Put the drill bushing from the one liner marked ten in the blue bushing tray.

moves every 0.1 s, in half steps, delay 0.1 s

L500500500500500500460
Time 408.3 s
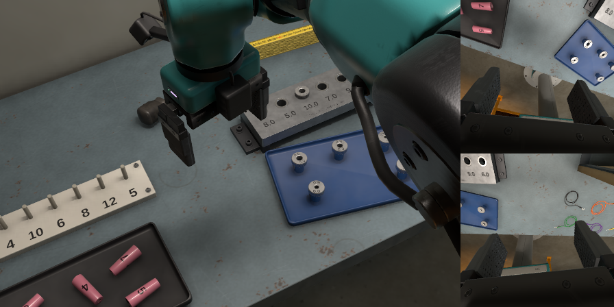C551 R586626435499600501579500562094 L492633365500600500579500561094

L505504510500500500460
L512510526500500500460
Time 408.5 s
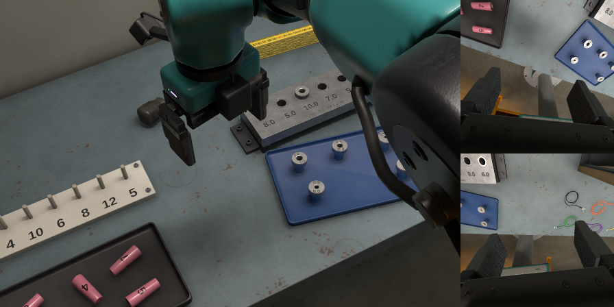C551 R586626435499600501579500562094 L492634366500600500579500561083

L525520548500500500461
L535528567
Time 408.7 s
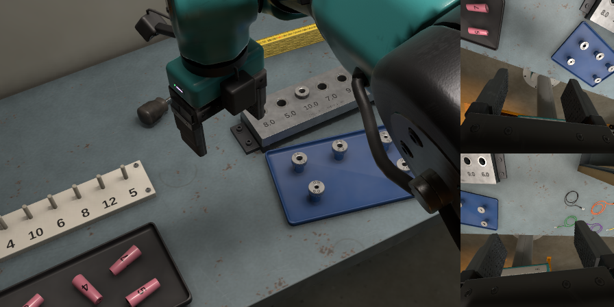C551 R586626435499600501579500562094 L494636371500600500579500561065

L539534579
L541536584
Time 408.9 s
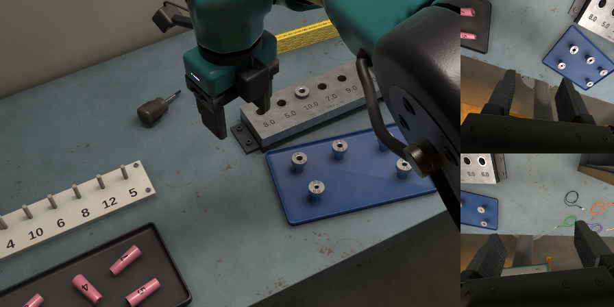C551 R586626435499600501579500562094 L499639379500600500579500561047

L541538584
L542538582
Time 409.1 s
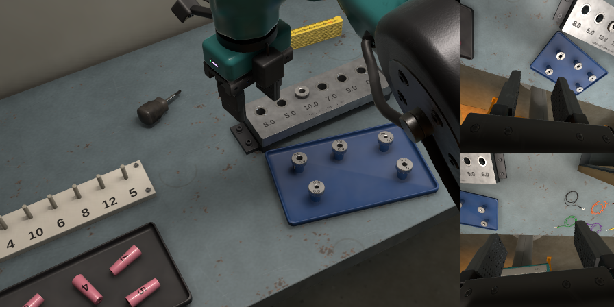C551 R586626435499600501579500562094 L503643389500600500579500561044

L540542581
L540544581
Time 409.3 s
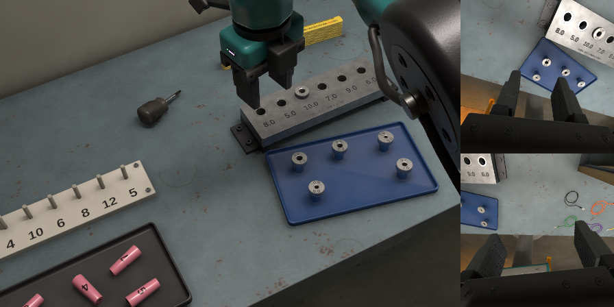C551 R586626435499600501579500562094 L508648398500600500579500561044

L539548577
L540550575500500500500
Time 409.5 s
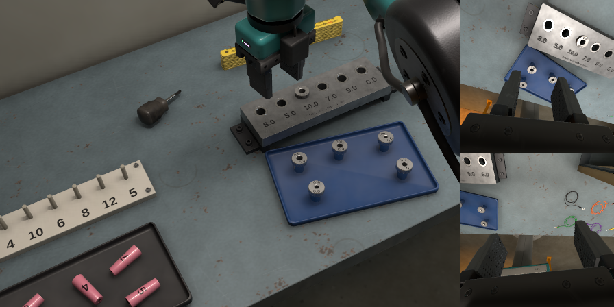C551 R586626435499600501579500562094 L512653406500600500579500561044

L536556574
L532562568
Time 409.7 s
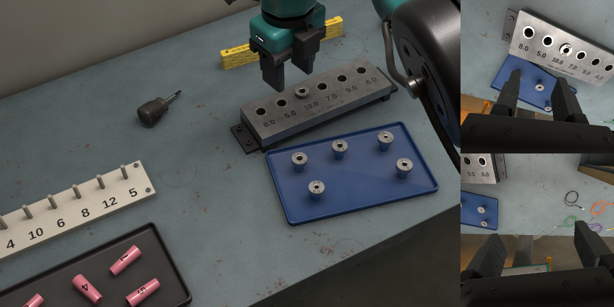C551 R586626435499600501579500562094 L516659415500600500579500561044

L527558553
L517546534
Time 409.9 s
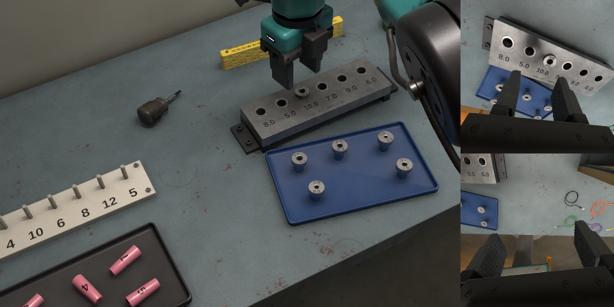C551 R586626435499600501579500562094 L520666421500600500579500561044

L508528518
L502510507
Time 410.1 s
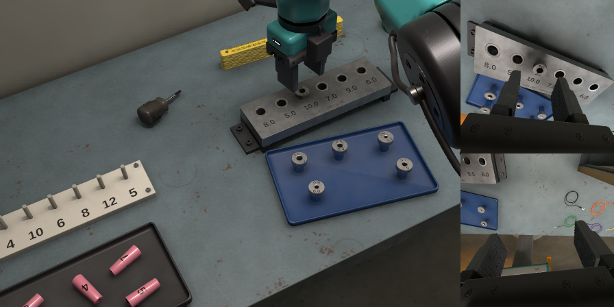C551 R586626435499600501579500562094 L521669423500600500579500561044

hold
L500500500
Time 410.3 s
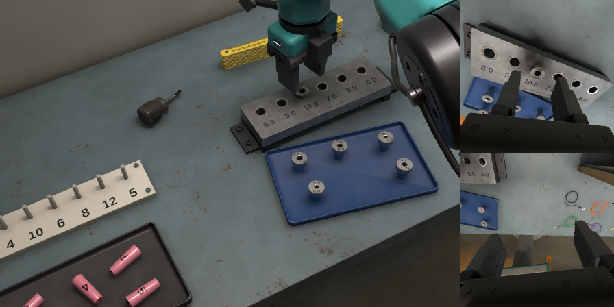C551 R586626435499600501579500562094 L521669423500600500579500561044

hold
L501508498
L501518498
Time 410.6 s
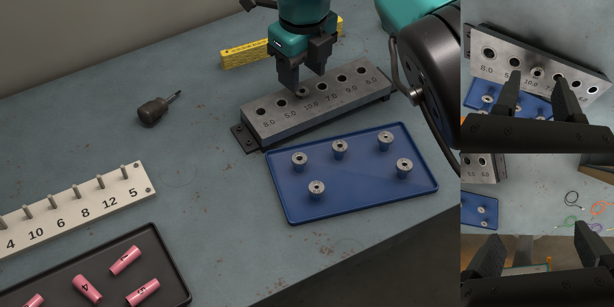C551 R586626435499600501579500562094 L521670423500600500579500561044

L501528498
L502532501
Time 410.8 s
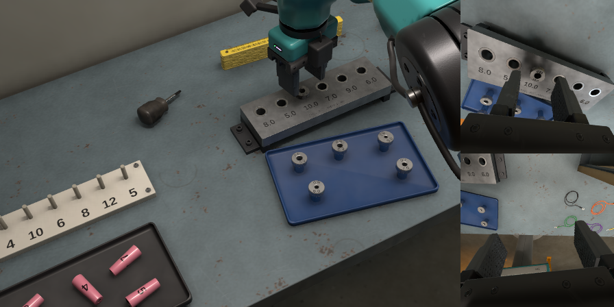C551 R586626435499600501579500562094 L521673423500600500579500561044

L500528500
L501522498
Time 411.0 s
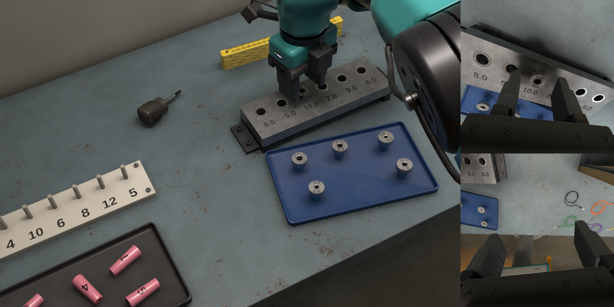C551 R586626435499600501579500562094 L521676423500600500579500561044

L500514500
hold
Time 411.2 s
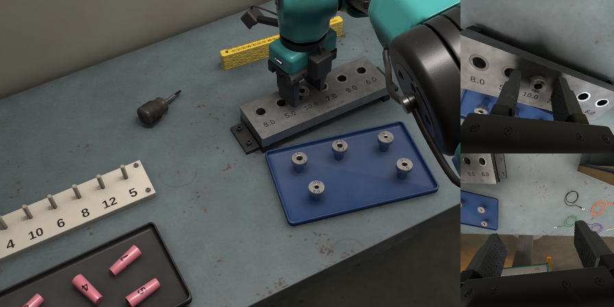C551 R586626435499600501579500562094 L521678423500600500579500561044

hold
L500500500500500500460
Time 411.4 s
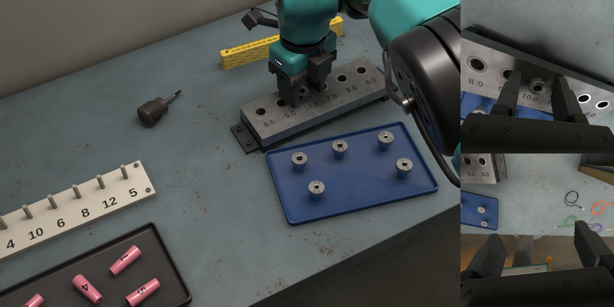C551 R586626435499600501579500562094 L521678423500600500579500561044

L500500500500500500460
L500500500500500500460
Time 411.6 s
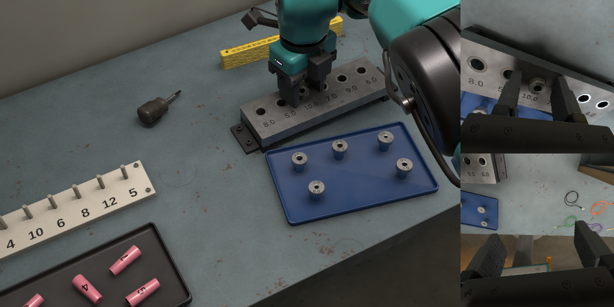C551 R586626435499600501579500562094 L521678423500600500579500561034

L500500500500500500466
hold
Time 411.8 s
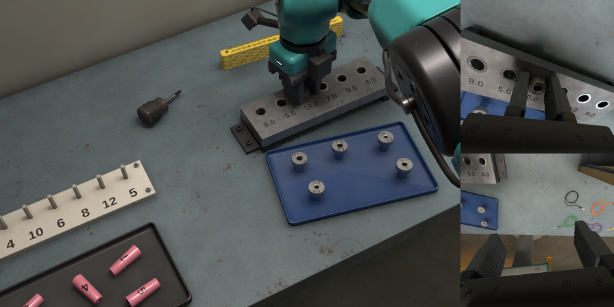C551 R586626435499600501579500562094 L521678423500600500579500561023

hold
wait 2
L500492500
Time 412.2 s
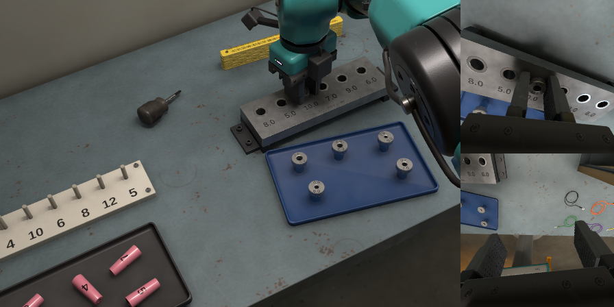C551 R586626435499600501579500562094 L521678423500600500579500561023

L500482500
L500466500
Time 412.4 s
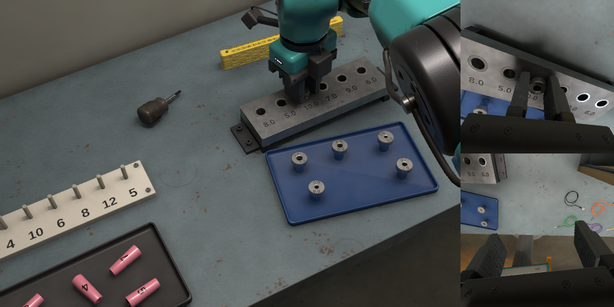C551 R586626435499600501579500562094 L521676423500600500579500561023

L501456496
L508446478
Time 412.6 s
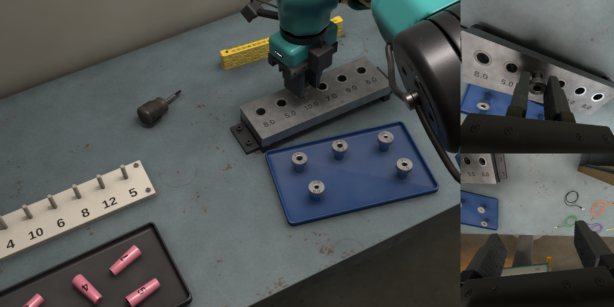C551 R586626435499600500579500562094 L521671423500600500579500561023

L516446457
L528460431
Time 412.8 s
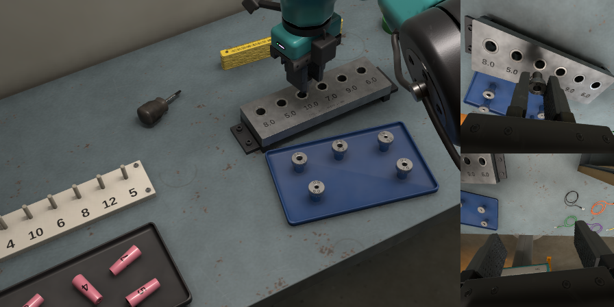C551 R586626435499600500579500562094 L523665418500600500579500561023

L537484413
L540496404
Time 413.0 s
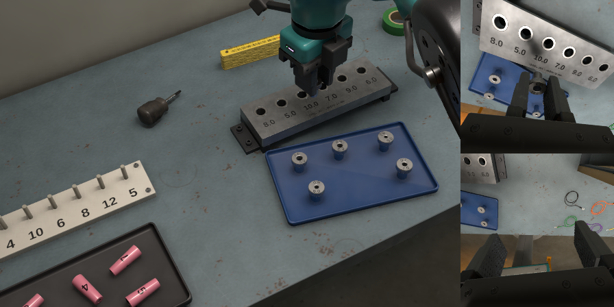C551 R586626435499600500579500562094 L527663409499600501579500561023

L538506405
L537516407
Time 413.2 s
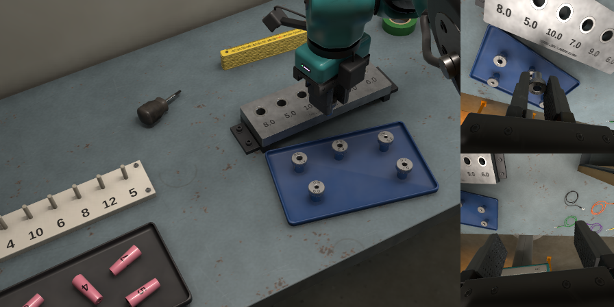C551 R586626435499600500579500562094 L531664398500600500579500561023

L534526415
L527532435
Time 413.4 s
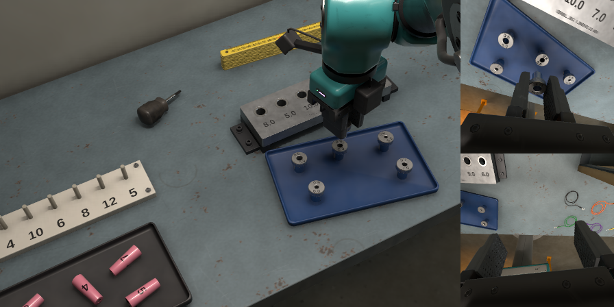C551 R586626435499600500579500562094 L535667389500600500579500561023

L515530461
L507518481
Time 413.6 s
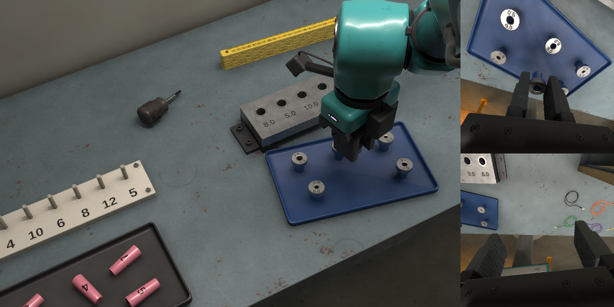C551 R586626435499600500579500562094 L537670384500600500579500561023

hold
L500500500
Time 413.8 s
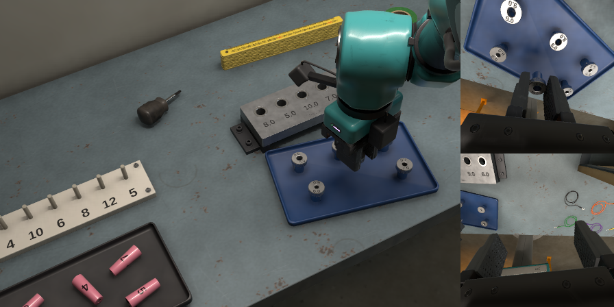C551 R586626435499600500579500562094 L537671383500600500579500561023

hold
L500504500
L500516500
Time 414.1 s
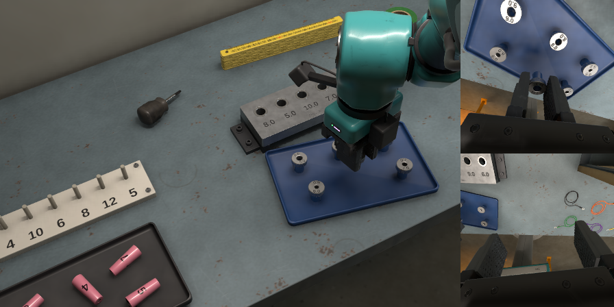C551 R586626435499600501579500562094 L537671383500600500579500561023

L500532500
L500540500
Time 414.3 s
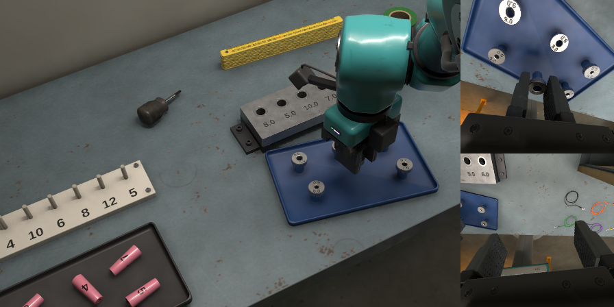C551 R586626435499600501579500562094 L537675383500600500579500561023

L500538500
L500528500
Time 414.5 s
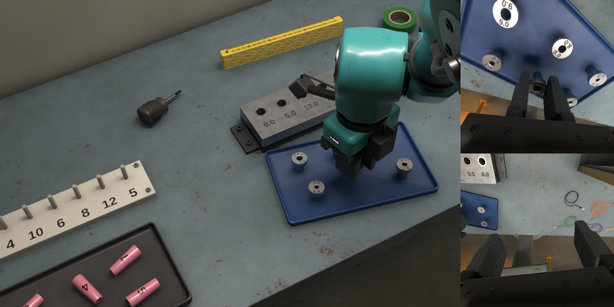C551 R586626435499600501579500562094 L537679383500600500579500561023

L500518500
L500508500
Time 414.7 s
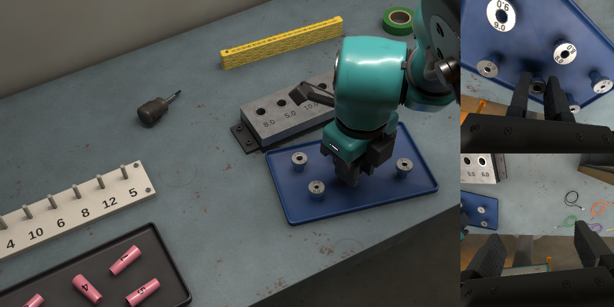C551 R586626435499600501579500562094 L537681383500600500579500561023

hold
hold
L500502500500498500521
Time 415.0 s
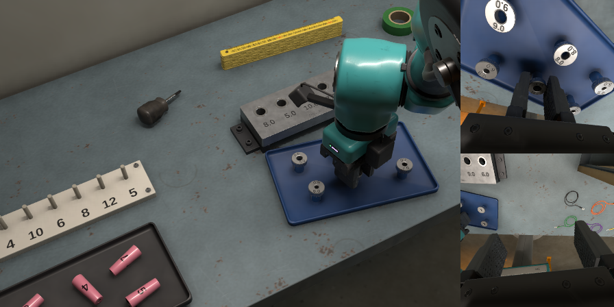C551 R586626435499600501579500562094 L537681383500600500579500561023

hold
hold
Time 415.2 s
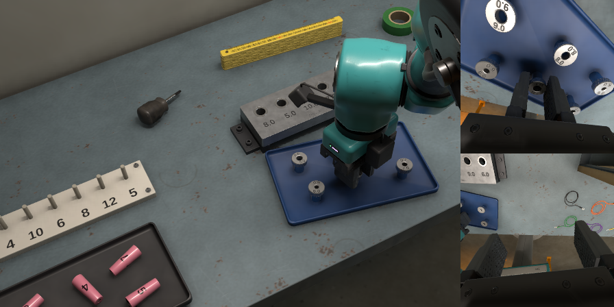C551 R586626435499600501579500562094 L537681383500600500579500562032

hold
hold
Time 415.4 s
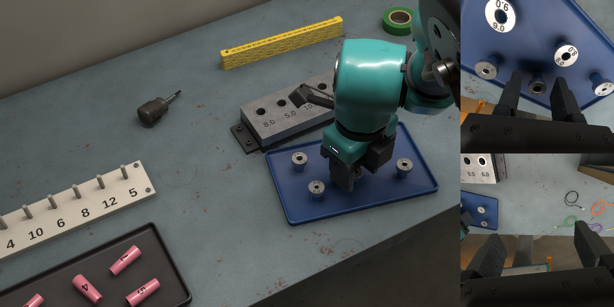C551 R586626435499600501579500562094 L537681383500600500579500562044

hold
L500490500
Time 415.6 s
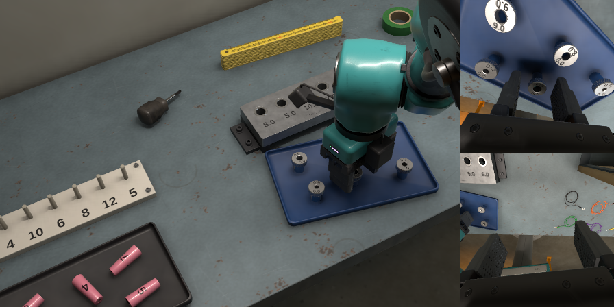C551 R586626435499600501579500562094 L537681383500600500579500562044

L500476500
L500454500
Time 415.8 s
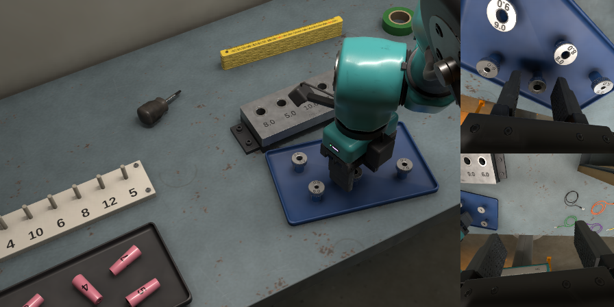C551 R586626435499600501579500562094 L537679383500600500579500562044

L500430500
L499416502500502500540
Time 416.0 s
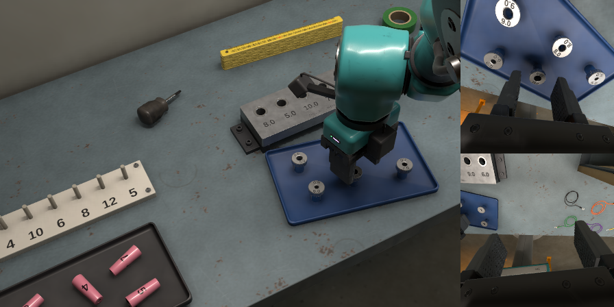C551 R586626435499600500579500562094 L537672383500600500579500562044

L499414502500500500540
L500424500498500499540
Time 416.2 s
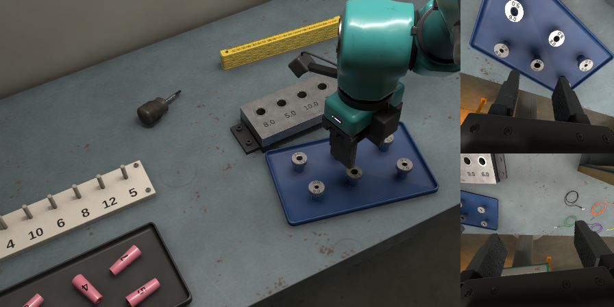C551 R586626435499600500579500562094 L537662383500600500579500562056

L500444500498500499538
L500470500
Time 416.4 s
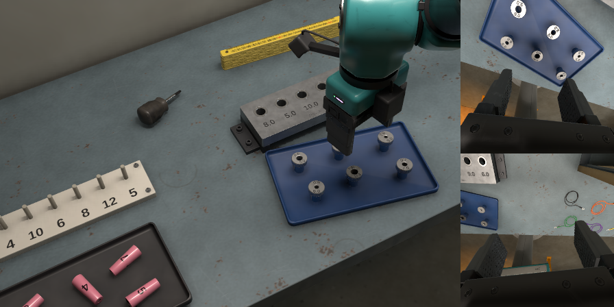C551 R586626435499600500579500562094 L537656383500600500579500561074

L500486500500500500500
hold
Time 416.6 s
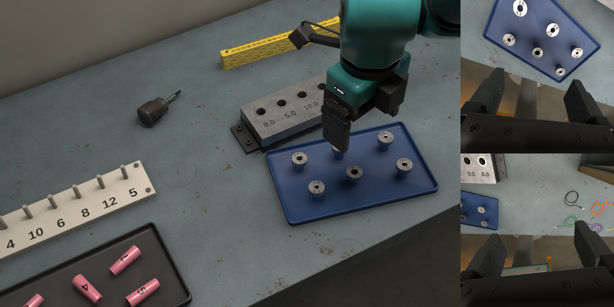C551 R586626435499600500579500562094 L537654383500600500579500561092

hold
hold
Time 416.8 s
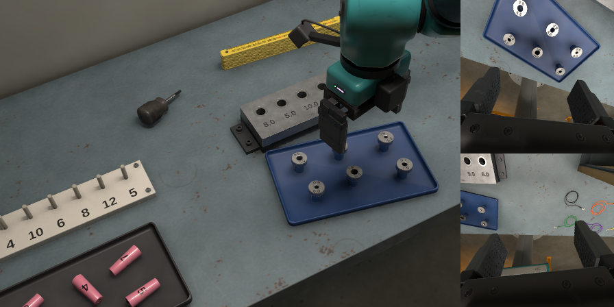C551 R586626435499600501579500562094 L537654383500600500579500561094

hold
hold
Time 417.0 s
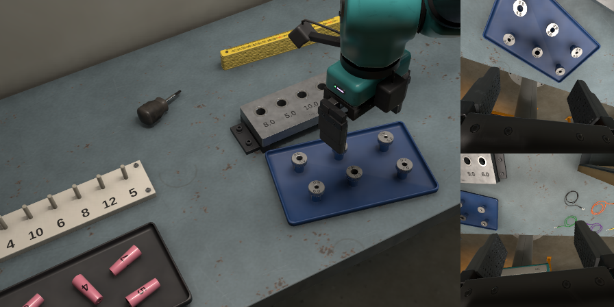C551 R586626435499600501579500562094 L537654383500600500579500561094

hold
hold
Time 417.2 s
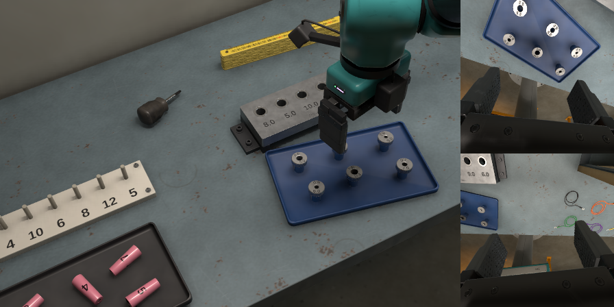C551 R586626435499600501579500562094 L537654383500600500579500561094

hold
hold
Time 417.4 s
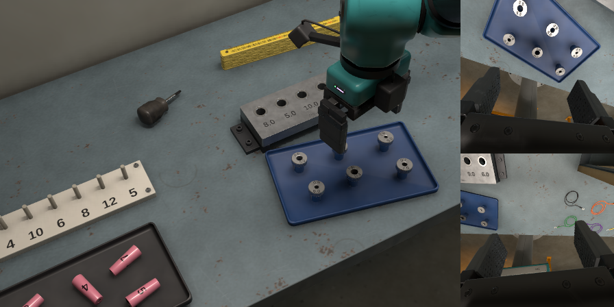C551 R586626435499600501579500562094 L537654383500600500579500561094

done
